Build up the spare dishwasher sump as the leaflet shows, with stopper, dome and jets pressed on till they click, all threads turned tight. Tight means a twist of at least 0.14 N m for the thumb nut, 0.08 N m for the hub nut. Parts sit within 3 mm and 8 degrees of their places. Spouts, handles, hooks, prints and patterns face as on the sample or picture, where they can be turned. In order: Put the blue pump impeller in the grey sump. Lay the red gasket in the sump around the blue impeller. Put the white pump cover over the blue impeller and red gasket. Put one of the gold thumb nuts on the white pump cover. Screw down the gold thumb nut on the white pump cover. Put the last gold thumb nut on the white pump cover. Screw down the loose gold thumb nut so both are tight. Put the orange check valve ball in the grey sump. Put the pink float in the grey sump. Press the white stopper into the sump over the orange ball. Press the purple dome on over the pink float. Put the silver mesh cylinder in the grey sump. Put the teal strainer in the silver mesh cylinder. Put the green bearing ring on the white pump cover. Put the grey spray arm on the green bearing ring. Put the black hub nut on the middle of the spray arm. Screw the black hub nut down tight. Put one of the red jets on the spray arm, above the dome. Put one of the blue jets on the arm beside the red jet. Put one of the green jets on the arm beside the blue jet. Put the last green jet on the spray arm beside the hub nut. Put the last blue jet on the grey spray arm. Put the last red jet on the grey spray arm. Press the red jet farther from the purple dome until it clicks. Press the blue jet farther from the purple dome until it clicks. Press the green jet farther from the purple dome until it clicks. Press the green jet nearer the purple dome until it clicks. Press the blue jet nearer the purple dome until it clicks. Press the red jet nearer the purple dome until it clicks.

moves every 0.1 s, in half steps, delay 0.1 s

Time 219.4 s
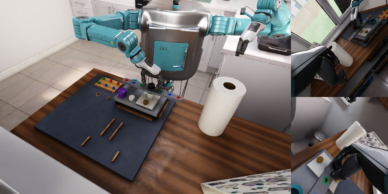C544 R510626398500600500595500468047t515516625i524577625m506578625e429581447 L606595415500600500562499579013t517473606i518434608m507457574e675583466

R518506497497500492500
R523504510498500494500
R530502520
R537502515t500502500
R540500499
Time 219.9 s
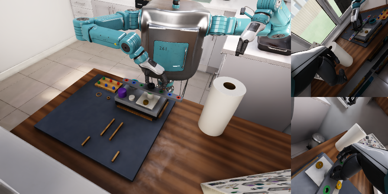C544 R516627400504600499594496468050t515513625i524577625m506578625e430582446 L606595416500600500562499579013t517473606i518434608m507457574e675583466

R535500481t499505499
R523500466
R507500457t496504499
R488500457t493501500
R469504466500500500500t493497500e496502502
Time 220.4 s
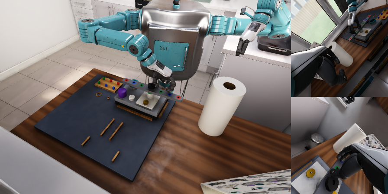C544 R522626393504600499594496467039t518523623i524577625m506578625e437583440 L607595416500600500562500579013t517473606i518434608m507457574e675583466

R458504479t494493501
R456504500t497490501
R461502517t500490501
R474500530t502493501
R489498537
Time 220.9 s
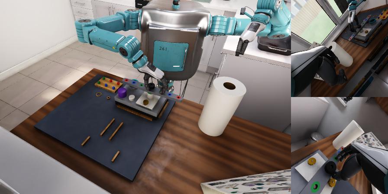C544 R513627394504600499594496467049t511514624i524577625m506578625e431583444 L606595415500600500562499579013t517473606i518434608m507457574e675583466

R505498538t503499500
R521500530t503502500
R534500517t503503500
R538500503t502504500
R537500487t501505499e530492475
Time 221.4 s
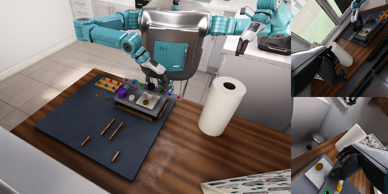C544 R518627400504600499594496467051t517512625i524577625m506578625e432582444 L606595416500600500562499579013t517473606i518434608m507457574e675583466

R528502472t499506499e528492478
R513500461t497506499
R494500456t494503500
R475502462
R462504475t493495501
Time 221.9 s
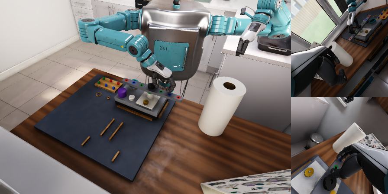C544 R521626392504600499594495467038t516524623i524577625m506578625e437582440 L607595415500600501562499579013t517473606i518434608m507457574e675583466

R455504494t496492501
R459504509t499490501
R470500527t501491501
R483500536t502494500
R501500538t504497500
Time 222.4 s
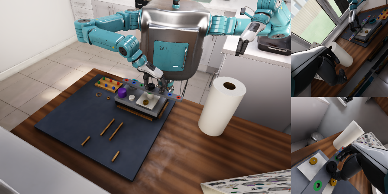C544 R512627395504600499594495467049t511513624i524577625m506578625e430584445 L606595415500600501562499579013t517473606i518434608m507457574e675583466

R517500535
R530500524t503502500
R537500509t502504500e519488484
R537500491t501505500
R532500475t500506500
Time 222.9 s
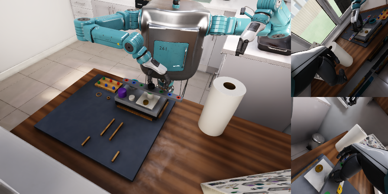C544 R520627400504600499594496467050t518512625i524577625m506578625e433582443 L606595416500600500562500579013t517473606i518434608m507457574e675583466

R517500462t498506500
R501500458t495504500
R481502461
R466504471t493496500
R457504487t495493500
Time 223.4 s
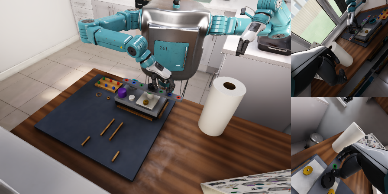C544 R519627391504600499594496467038t514524624i524577625m506578625e437583440 L607595415500600501562499579013t517473606i518434608m507457574e675583466

R456502506t498491500
R464502523t501491500
R479500534
R497500538t503496500e481490518
R511500535t503499501
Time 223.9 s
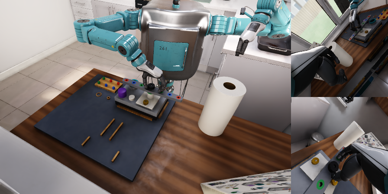C544 R512627397504600499594495467050t512513624i524577625m506578625e430583446 L606595415500600501562499579013t517473606i518434608m507457574e675583466

R526500526t503500501
R535500513t502502500
R540500497t502504500
R535500481t501506500
R523500466t499506500
